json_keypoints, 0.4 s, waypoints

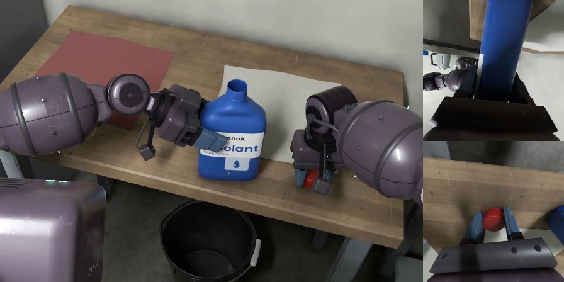R 769 -216 782, 0 -1 -100, -28 96 -1, 38. L 742 -28 876, 21 -89 -42, 97 23 0, 57. Camera 129 -145 1519, 67 14 -73, 26 -96 5
{"right": {"points": [768.4, -214.9, 902.3, 776.9, -243.8, 782.6, 760.8, -188.0, 782.1]}, "left": {"points": [717.7, 78.6, 925.8, 779.7, -19.0, 875.8, 705.1, -36.5, 876.1]}}

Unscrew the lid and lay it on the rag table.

{"right": {"points": [768.5, -214.9, 892.3, 775.7, -239.9, 772.5, 761.9, -191.9, 772.1]}, "left": {"points": [717.8, 78.2, 924.9, 777.1, -20.0, 875.0, 708.3, -36.1, 875.0]}}
